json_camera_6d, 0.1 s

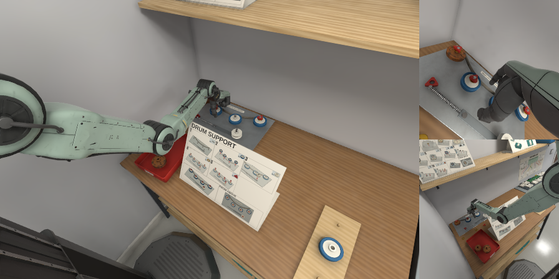R 55 -165 1127, 11 64 76, 49 -70 52, 49, tips 20 11 148, 20 106 150, 8 53 90, -13 48 80. Base. Camera 855, -10 -64 -76
{"arm": {"position": [0.055, -0.165, 1.127], "rotation": [-0.863, -0.313, 0.396, 0.492, -0.697, 0.521], "gripper": 0.049, "thumb": [0.020, 0.011, 0.148], "index": [0.020, 0.106, 0.150], "middle": [0.008, 0.053, 0.090], "ring": [-0.013, 0.048, 0.080]}, "base": [0.000, 0.000, 0.000]}

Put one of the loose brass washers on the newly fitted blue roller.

{"arm": {"position": [0.009, -0.170, 1.133], "rotation": [-0.917, -0.236, 0.323, 0.387, -0.727, 0.568], "gripper": 0.035, "thumb": [0.021, 0.021, 0.130], "index": [0.020, 0.096, 0.140], "middle": [0.008, 0.053, 0.091], "ring": [-0.013, 0.048, 0.080]}, "base": [0.000, 0.000, 0.000]}
